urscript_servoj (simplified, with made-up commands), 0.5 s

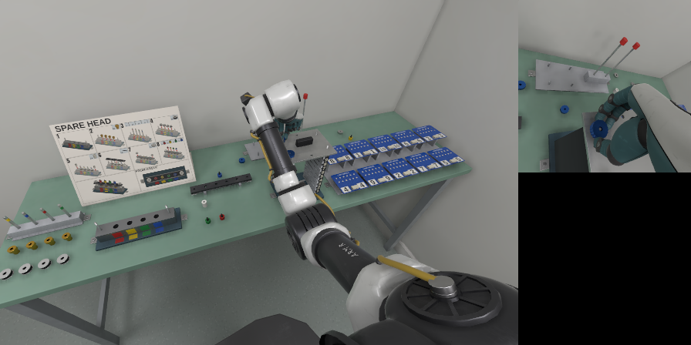R joints 41 14 83 -12 -94 35, 579 -400 241, 0 0 -100, 70 -72 0, 17, tips 12 30 124, 25 64 125, 6 61 124, -10 43 56, -22 42 51. Torso joints 413. Base. Head -28 45. Camera 66 -43 713, 62 -33 -71, -47 -88 0
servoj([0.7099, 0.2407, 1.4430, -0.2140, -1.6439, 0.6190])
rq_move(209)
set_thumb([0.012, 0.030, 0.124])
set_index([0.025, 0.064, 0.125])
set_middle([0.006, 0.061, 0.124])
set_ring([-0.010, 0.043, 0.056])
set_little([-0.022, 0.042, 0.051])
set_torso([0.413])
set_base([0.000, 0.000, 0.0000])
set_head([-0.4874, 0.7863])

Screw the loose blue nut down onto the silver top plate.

servoj([0.7608, 0.1864, 1.3382, -0.3757, -1.6780, 0.8117])
rq_move(249)
set_thumb([0.025, 0.066, 0.107])
set_index([0.021, 0.045, 0.117])
set_middle([0.005, 0.047, 0.117])
set_ring([-0.010, 0.042, 0.056])
set_little([-0.021, 0.042, 0.051])
set_base([0.000, 0.000, 0.0002])
